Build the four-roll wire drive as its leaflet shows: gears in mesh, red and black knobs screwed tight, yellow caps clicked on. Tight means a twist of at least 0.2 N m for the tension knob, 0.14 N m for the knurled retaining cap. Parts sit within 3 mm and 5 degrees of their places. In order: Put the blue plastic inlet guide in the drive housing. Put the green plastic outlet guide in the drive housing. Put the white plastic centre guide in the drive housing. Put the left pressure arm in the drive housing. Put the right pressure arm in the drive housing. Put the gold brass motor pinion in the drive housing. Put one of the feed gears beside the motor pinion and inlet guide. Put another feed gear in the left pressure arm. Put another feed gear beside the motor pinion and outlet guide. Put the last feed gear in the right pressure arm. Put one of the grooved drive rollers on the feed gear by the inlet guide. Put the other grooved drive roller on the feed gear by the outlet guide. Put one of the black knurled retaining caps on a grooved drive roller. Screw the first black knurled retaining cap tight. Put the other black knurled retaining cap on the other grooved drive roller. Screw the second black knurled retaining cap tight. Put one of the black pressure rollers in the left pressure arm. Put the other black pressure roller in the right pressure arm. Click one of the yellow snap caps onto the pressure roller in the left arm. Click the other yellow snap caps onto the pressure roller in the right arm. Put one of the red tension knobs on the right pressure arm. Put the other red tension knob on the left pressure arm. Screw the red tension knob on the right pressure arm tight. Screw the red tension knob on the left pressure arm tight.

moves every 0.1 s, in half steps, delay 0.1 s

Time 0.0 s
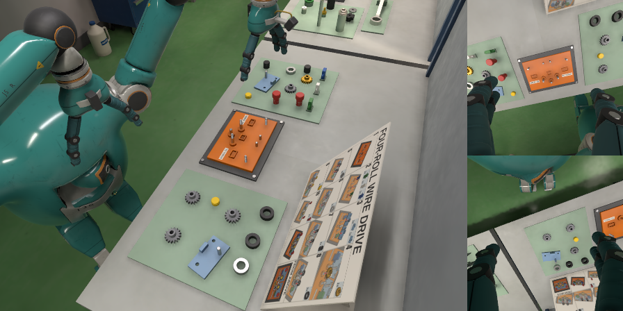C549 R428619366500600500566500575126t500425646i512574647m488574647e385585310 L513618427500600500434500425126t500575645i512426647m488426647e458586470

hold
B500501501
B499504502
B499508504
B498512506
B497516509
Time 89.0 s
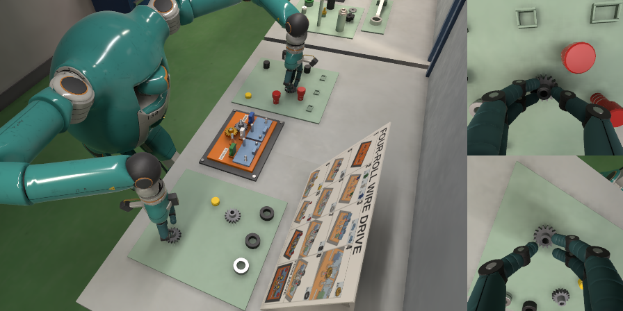C549 R449688348500600500485500599019t500481646i512517647m488518647e376617338 L543690495500600500448500415015t500517645i512485646m488484646e506627560

R500524500
hold
hold
Rt500505500i500495500m500495500
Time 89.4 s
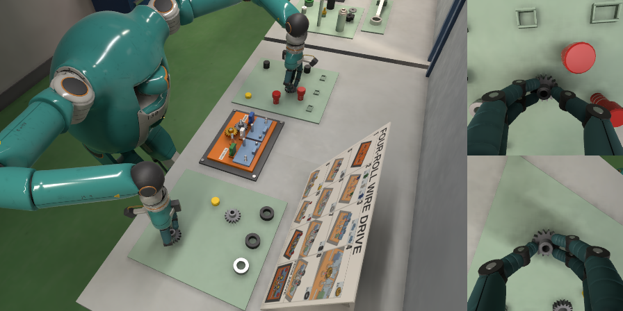C549 R449691348500600500485500599019t500481646i512517646m488518646e377618338 L543690495500600500448500415015t500517645i512485646m488484646e506627560

R499500498500498500500
Rt500501500m500495500
Rt500502499i500499500m500499500
R500500500t500507497i500497498m500496498
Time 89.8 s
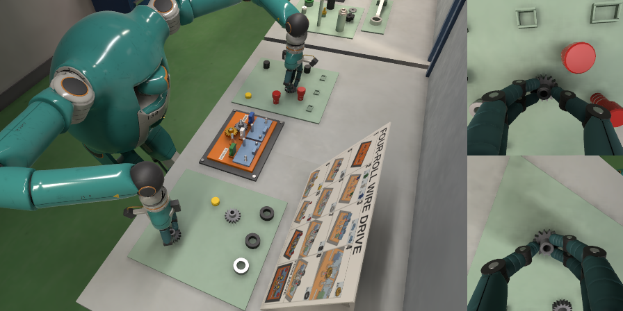C549 R449691348500600500484500599014t500483646i512514647m488515647e376618338 L543690495500600500448500415015t500517645i512485646m488484646e506627560

Rt500508497m500496498
Rt500507497i500496498m500495498
Rt500507498i500496499m500494498
Rt500508498i500495499m500493498
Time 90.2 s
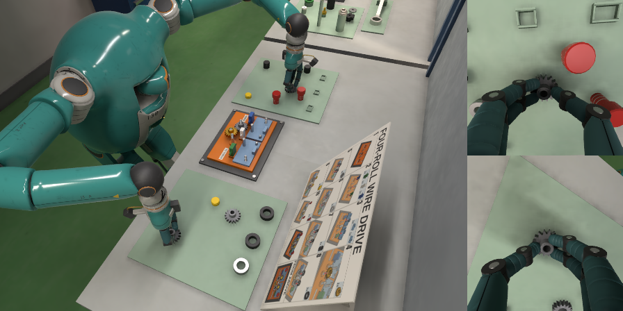C549 R449691348500600500484500599011t500486645i512513646m488514646e376618338 L543690495500600500448500415015t500517645i512485646m488484646e506627560

Rt500508497
Ri500494498m500492497
R500496500
R500480500
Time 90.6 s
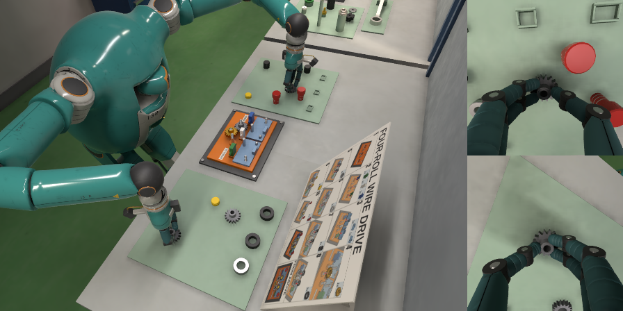C549 R449690348500600500484500599010t500486645i512512646m488514646e376618338 L543690495500600500448500415015t500517645i512485646m488484646e506627560

R501458502
R505428507500496500500
R510408519500488500500e506478504
R527424554498474501500t500509496m500491497e536494498
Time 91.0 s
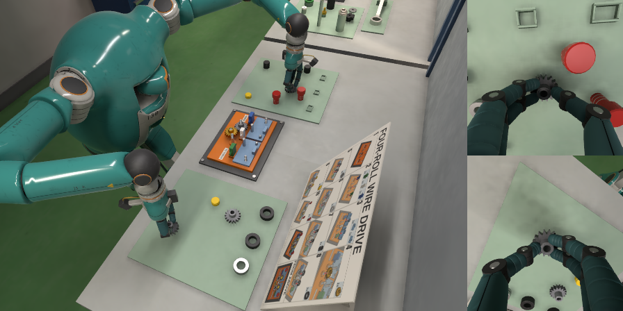C549 R450676350500600500480500598010t500486645i512512646m488514646e376614339 L543690495500600500448500415015t500517645i512485646m488484646e506627560

R546454589499458503500t500511495i500493497e570512492
R557482608501446502500t500512495i500492497m500489496e597524494
R561492613500440500500e607528501
R557500615500434500500e616526512
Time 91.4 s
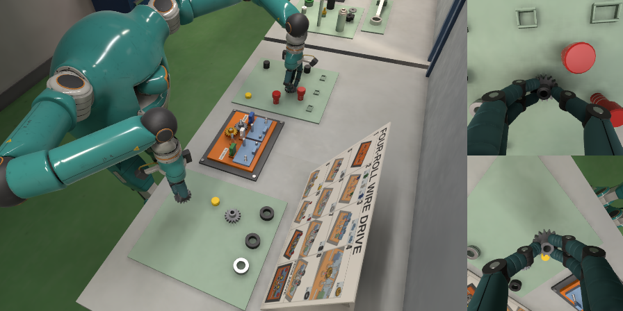C549 R461670371500600499445500584009t500487645i512512646m488514646e395618338 L543690495500600500448500415015t500517645i512484646m488484646e506627560

R560500616500430500500
R559500614500430500500
R559500614502432499500
R559500614502434499500
